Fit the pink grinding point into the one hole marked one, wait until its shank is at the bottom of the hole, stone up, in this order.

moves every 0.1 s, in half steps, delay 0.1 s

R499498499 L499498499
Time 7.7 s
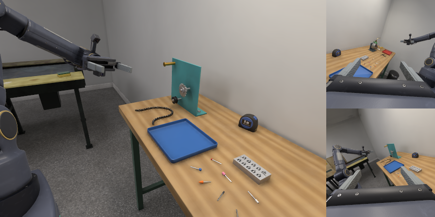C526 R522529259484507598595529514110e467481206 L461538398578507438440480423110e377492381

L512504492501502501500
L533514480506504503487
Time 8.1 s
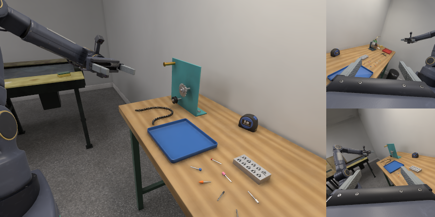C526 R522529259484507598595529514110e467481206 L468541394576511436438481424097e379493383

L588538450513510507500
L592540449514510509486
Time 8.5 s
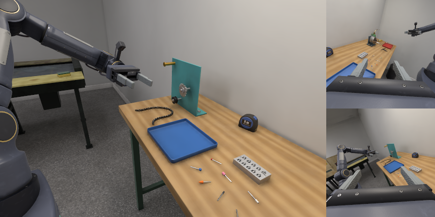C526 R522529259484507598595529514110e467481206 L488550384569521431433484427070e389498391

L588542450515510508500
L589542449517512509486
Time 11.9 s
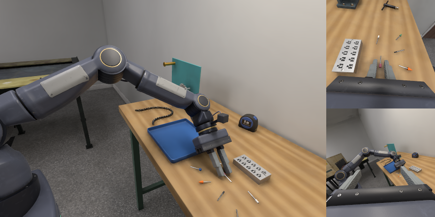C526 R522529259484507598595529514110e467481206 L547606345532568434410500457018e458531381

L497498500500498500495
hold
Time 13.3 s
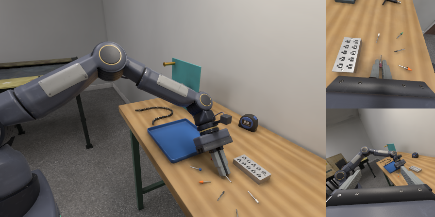C526 R522529259484507598595529514110e467481206 L547606345529574439410500456007e460527378

L500476503506506497500
L504452507514512495500
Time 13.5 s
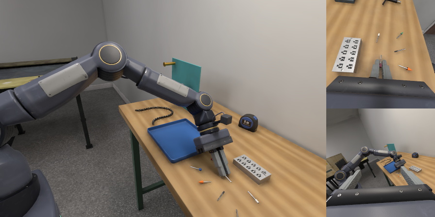C526 R522529259484507598595529514110e467481206 L547606346529574439410500457007e460527378

L512436510529524490500
L517440515541534486500
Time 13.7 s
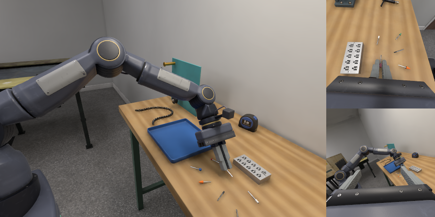C526 R522529259484507598595529514110e467481206 L548598347527579445406508465007e460522374

R497500500 L521446519549540482500
L522458523549540482500
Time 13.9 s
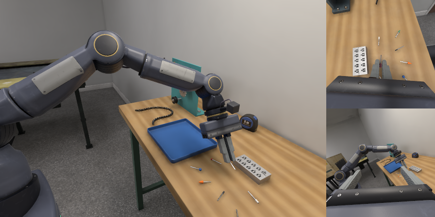C526 R522529259484507598595529514110e467481206 L550594348525585453404516477007e461520372

L523468525549540482500
L522476523549540482500
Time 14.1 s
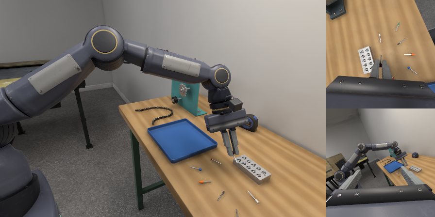C526 R522529259484507598595529514110e467481206 L553590351525590465403525496007e462517367

L522482523550540480500
L521488522549540482500
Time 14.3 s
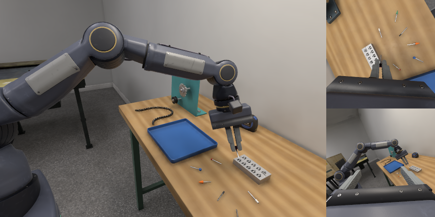C526 R522529259484507598595529514110e467481206 L556587354528594481407531520007e463514361

L519494520550540483500e502486476
L518498519549538482500e499484479
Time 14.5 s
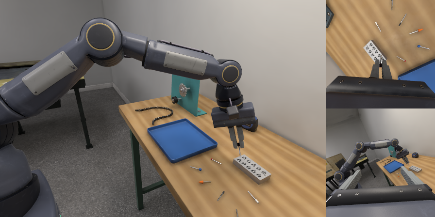C526 R522529259484507598595529514110e467481206 L558587356531595491412532535007e463513359

L515502513549540482500
L511508512547540483500
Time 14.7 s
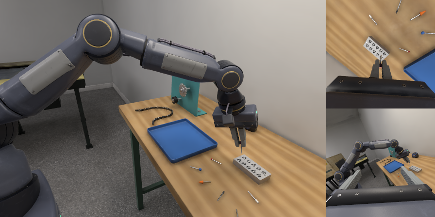C526 R522530259484507598595529514110e467481206 L560587358538592507423528558007e463510355

L510512507549540482500
L505516506549538482500
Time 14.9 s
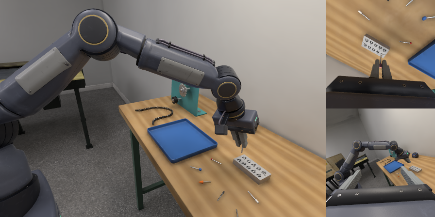C526 R522529259484507598595529514110e467481206 L562588359544589514432522570007e463509354

L501516501542534483500
L499516499534528487500
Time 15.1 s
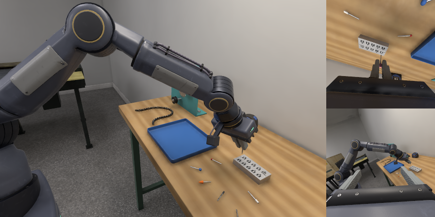C526 R522529259484507598595529514110e467481206 L562590359552583523444513582007e462506350

L497512497527522491500
L497508497519516493500
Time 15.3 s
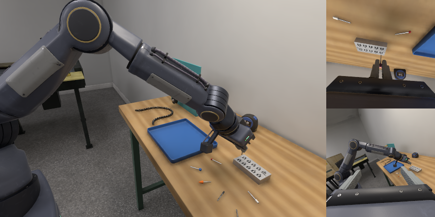C526 R522529259484507598595529514110e467481206 L562592359558577527453505588007e462504345

L496504498510508496500
hold
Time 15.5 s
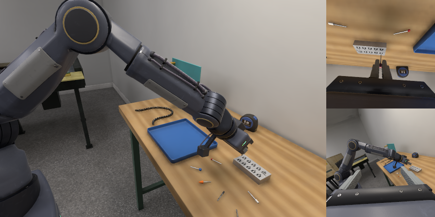C526 R522529259484507598595529514110e467481206 L562593358561574528458500591007e463503340

hold
hold
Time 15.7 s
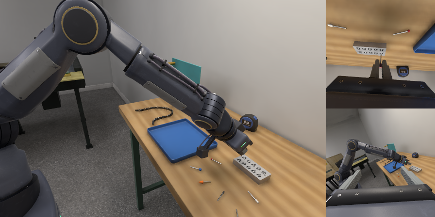C526 R522529259484507598595529514110e467481206 L562593358561574529458500591007e463503339

L499508501
L499514501
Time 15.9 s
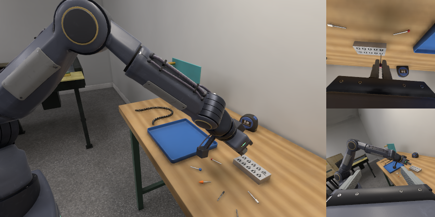C526 R522529259484507598595529514110e467481206 L562594358561574529457500591007e463504339

L499514501
L499508501
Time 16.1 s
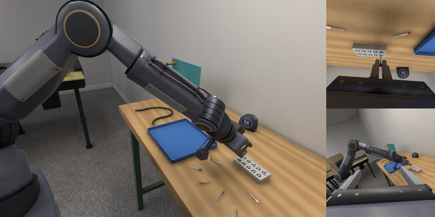C526 R522529259484507598595529514110e467481206 L562595358561574529457500590007e464505339

L499506501
L499506501
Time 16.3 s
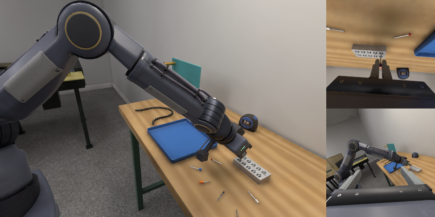C526 R522529259484507598595529514110e467481206 L563596358561574529457500590007e464505339

L496506501
L496504501
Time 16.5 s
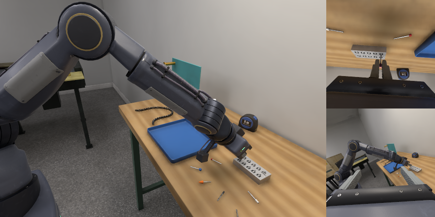C526 R522529259484507598595529514110e467481206 L563597358561574529457500590007e465505338

L497504500
hold
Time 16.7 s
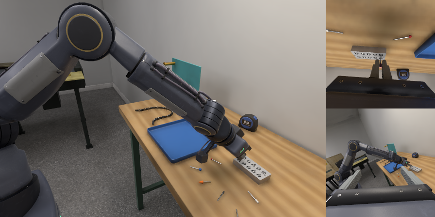C526 R522529259484507598595529514110e467481206 L562598358561574529457500590007e465506338

hold
hold
L499502501
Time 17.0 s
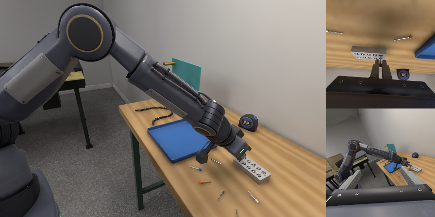C526 R522529259484507598595529514110e467481206 L562598358561574529457500590007e465506338

L499506501
L497508500
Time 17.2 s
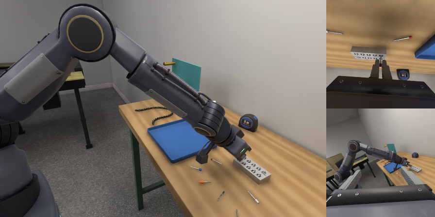C526 R522529259484507598595529514110e467481206 L563598358561574529457500590007e465506338

L497508500
L497506500
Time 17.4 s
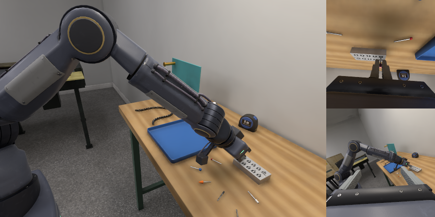C526 R522529259484507598595529514110e467481206 L563599358561574529457500590007e466507337

L497504500
L497502500499500499500
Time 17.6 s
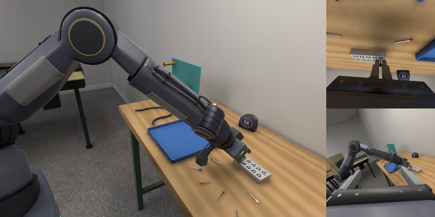C526 R522529259484507598595529514110e467481206 L563600358561574529457500590007e466507337

hold
hold
